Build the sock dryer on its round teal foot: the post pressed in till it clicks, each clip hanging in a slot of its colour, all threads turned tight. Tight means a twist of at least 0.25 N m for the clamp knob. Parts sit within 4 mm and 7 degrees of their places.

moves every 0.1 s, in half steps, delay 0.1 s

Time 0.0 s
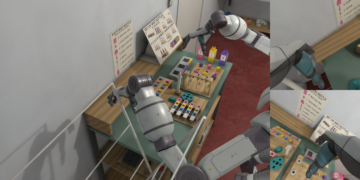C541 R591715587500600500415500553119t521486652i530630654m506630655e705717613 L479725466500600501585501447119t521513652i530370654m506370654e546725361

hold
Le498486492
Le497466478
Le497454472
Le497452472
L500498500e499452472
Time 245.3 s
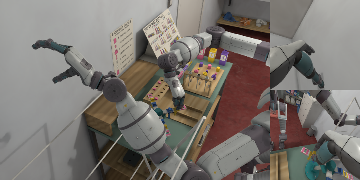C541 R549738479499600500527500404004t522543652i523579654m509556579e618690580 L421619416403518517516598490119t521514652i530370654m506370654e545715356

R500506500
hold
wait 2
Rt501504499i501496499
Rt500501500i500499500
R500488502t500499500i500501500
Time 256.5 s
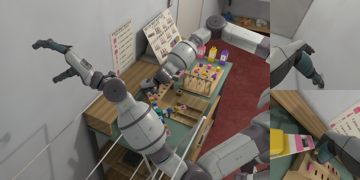C541 R513768535512597521413500549004t521544653i523583654m509554585e615672577 L421619416403518517516598490119t521514652i530370654m506370654e545715356

Rm500500496
Ri501491498m500500497
Rt501505499i501494499m500501497
Rt501503499i500496499m500502499
Rm500501501
Rm500500502
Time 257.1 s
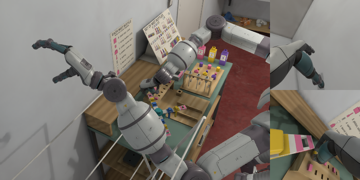C541 R513768535512597521413500549005t521544653i523583655m509555579e615672577 L421619416403518517516598490119t521514652i530370654m506370654e545715356

Rt501504499
Rt501506499i501494499
Rt501507498i501493499m500500499
Rt501508498i501492499m500501498
Rt501506498i501493498
Rt501503499i500496499
Rm500499501
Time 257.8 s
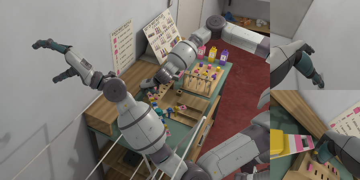C541 R513768535512597521413500549006t521543653i523583655m509556579e615672577 L421619416403518517516598490119t521514652i530370654m506370654e545715356

R500500500m500499502
R500498500m500499502
R500478500
R500454500
R500432500m500500501e510460503
R500424498e512456503
R500432498e510460501
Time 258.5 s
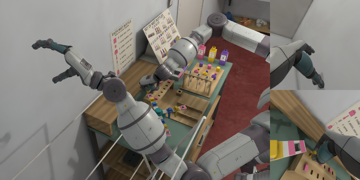C541 R513759535512597521413500549004t521544653i523582655m509555582e617667577 L421619416403518517516598490119t521514652i530370654m506370654e545715356

R500454500500498498500
R498452498500488500500
R498442492500472500500
R497420480500456500500e535460522
R498410464498442500500e537454520
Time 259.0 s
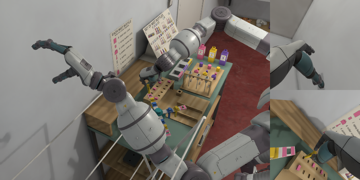C541 R512743534510597522408500540004t521544653i523582655m509555582e621659580 L421620416403518517516598490119t521514652i530370654m506370654e545715356

R493412448498436500500t501505499i501495499
R489424435498434500500i501494499m500501498
R484442425498434500500t501506498i501493498e506492502
R482454417498434500500t500507498i501493498m500501498e494498494
R481466407498434500500t500509497i501492498m500500498e479508483
